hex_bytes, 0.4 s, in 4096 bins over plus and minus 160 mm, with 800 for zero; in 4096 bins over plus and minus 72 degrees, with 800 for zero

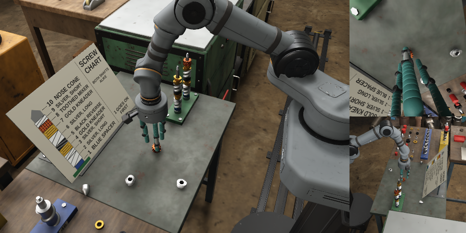R -74 793 682, 1 100 0, 96 -1 -28, 47. Base. Camera 841, 0 70 71, 100 1 0

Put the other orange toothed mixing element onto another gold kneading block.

7FC7FD82A800800800A20800800800
